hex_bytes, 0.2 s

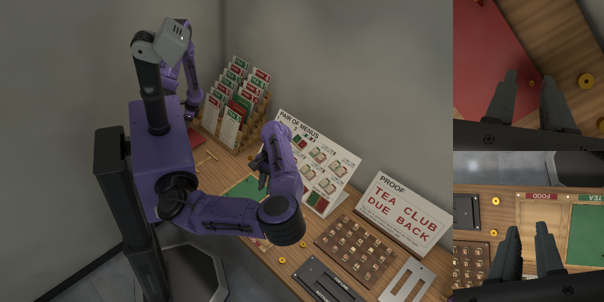R 133 870 674, -9 97 -22, -81 6 59, 20. L -212 1108 1265, -30 95 0, 2 1 100, 30. Base. Camera 1177, 0 72 70, 100 0 0

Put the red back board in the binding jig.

800800800800800800CA37FE8078008098067F9AF9800800800
